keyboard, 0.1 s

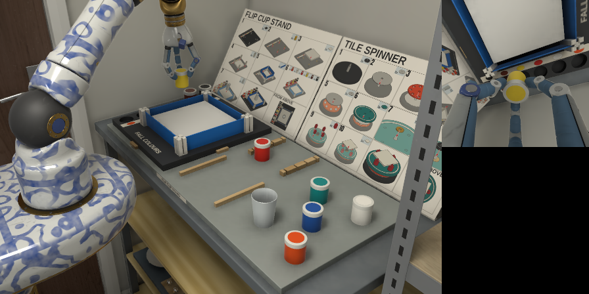R -134 487 1333, 5 100 1, -96 4 27, 36, tips 0 -25 146, 23 13 146, -22 13 146. Base. Camera 644, -1 49 87, 100 3 0

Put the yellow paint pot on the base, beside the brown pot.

> a8 f14 w7 x15
